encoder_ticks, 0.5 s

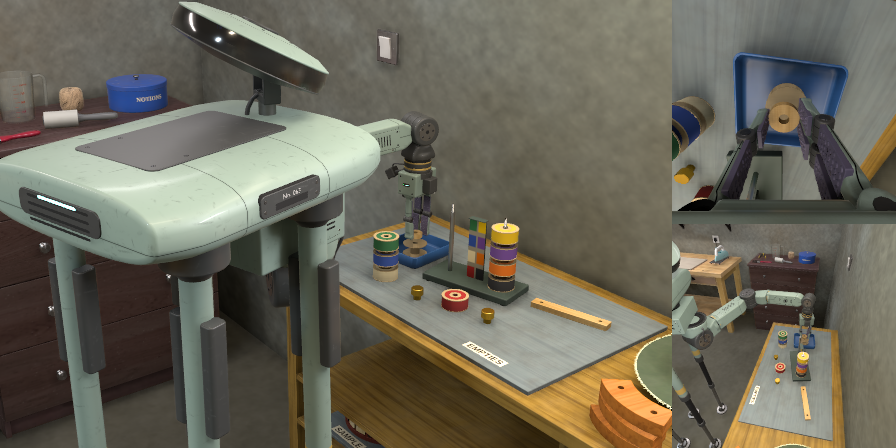R joints -52 101 87 76 81 96 -113, 810 142 79, 0 0 -100, 100 -3 0, 33. Torso joints 618. Base. Camera -832 -916 866, 73 58 -37, 62 -79 0
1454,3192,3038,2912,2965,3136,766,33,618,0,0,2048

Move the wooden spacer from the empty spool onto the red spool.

1369,3205,3011,3146,2934,3120,614,28,618,0,0,2048
